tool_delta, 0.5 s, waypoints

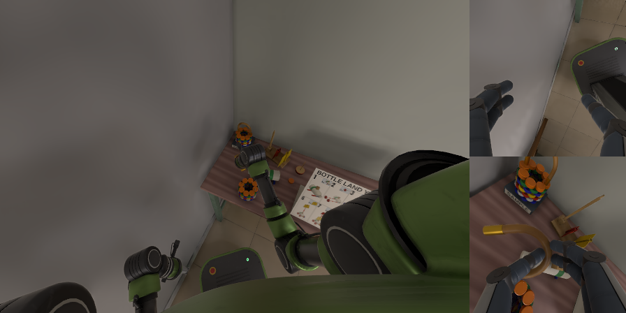R 83 742 487, 33 73 59, 83 -52 19, 6, tips 0 -12 145, 12 11 146, -12 11 147. L -257 823 27, -27 96 10, 92 29 -25, 100, tips 0 59 145, 12 -58 147, -12 -58 146. Base. Camera 1783, 0 83 55, 100 0 0

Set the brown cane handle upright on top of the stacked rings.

R476487445451522454494t500509496i500492497m500492497 L500500500500500500501t500500500i500500499m500500500
